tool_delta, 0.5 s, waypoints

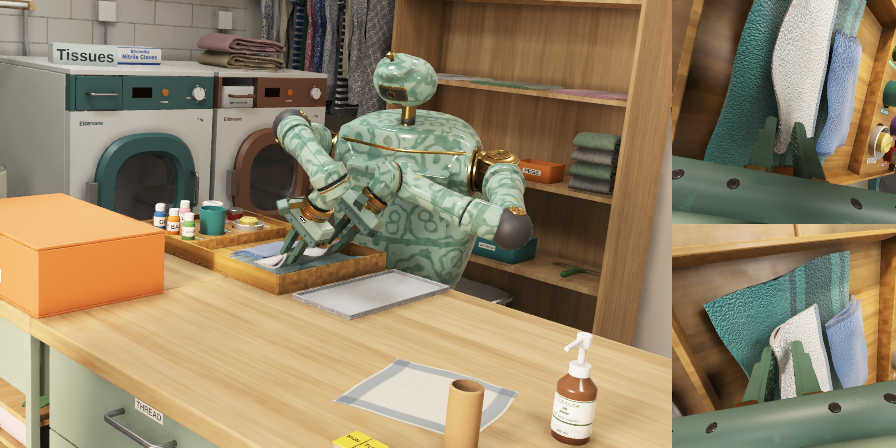R -65 489 1802, -39 86 33, -64 -51 58, 18. L 32 488 1923, -59 80 6, -64 -51 57, 18. Base. Camera 545, 2 22 97, 100 -8 0

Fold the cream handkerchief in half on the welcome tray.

R501502461508499499500 L511499471505500501500 B500500500
